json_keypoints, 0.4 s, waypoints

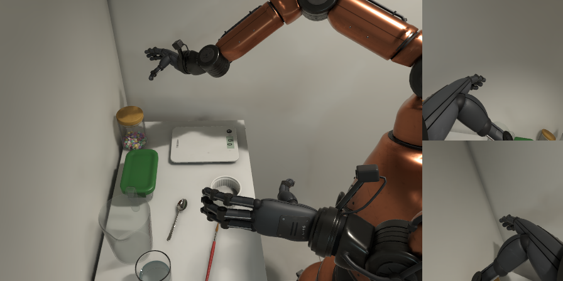R 726 -411 288, 92 16 -37, 17 -99 0, 81, tips 13 -31 89, 18 110 90, 3 110 91, -11 111 88. L 498 168 431, 40 -87 -28, -91 -34 -24, 81, tips 12 31 89, 18 -110 90, 3 -110 91, -11 -111 87. Camera 561 525 851, -2 -74 -68, -100 3 0
{"right": {"points": [616.2, -429.6, 331.8, 717.6, -361.0, 287.6, 734.7, -460.1, 287.5], "thumb": [13.1, -31.2, 89.3], "index": [17.9, 110.1, 90.0], "middle": [3.2, 110.4, 91.0], "ring": [-10.7, 111.3, 87.9]}, "left": {"points": [450.6, 273.1, 465.4, 452.5, 151.4, 419.5, 544.1, 185.4, 443.4], "thumb": [12.4, 31.1, 88.9], "index": [17.7, -110.3, 89.8], "middle": [3.2, -110.4, 90.7], "ring": [-10.8, -111.1, 87.4]}}

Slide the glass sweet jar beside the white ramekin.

{"right": {"points": [616.1, -429.7, 229.2, 717.3, -360.8, 185.1, 734.6, -459.9, 184.8], "ring": [-10.6, 111.4, 87.8]}, "left": {"points": [450.8, 273.3, 362.7, 452.7, 151.6, 316.9, 544.3, 185.6, 340.8], "thumb": [12.7, 30.5, 88.8], "index": [17.7, -109.9, 89.3], "middle": [3.2, -110.6, 90.3], "ring": [-10.7, -111.3, 88.1]}}
